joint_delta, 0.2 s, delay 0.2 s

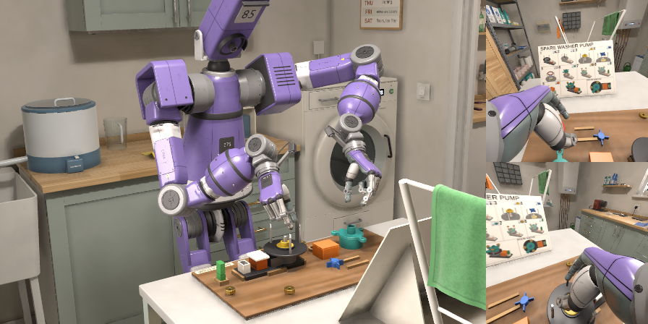R joints 29 8 -40 119 -17 -102 89, 446 -39 133, 34 32 -88, 69 -73 0, 20, tips 15 23 124, 15 71 125, 7 43 72, -10 40 66. L joints -58 130 40 118 30 -35 130, 481 149 167, 12 -45 -88, -97 -25 0, 19, tips 15 -23 124, 15 -70 125, 6 -44 74, -10 -40 66. Torso joints 535. Base. Camera 1665 -889 665, -84 49 -24, 51 86 -3

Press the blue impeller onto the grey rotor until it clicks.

R610393451282475507573499t500500500i500500500m499500501r500500499 L503499500502501499499499t500500501i500500500m500500500r500500500 B500500500
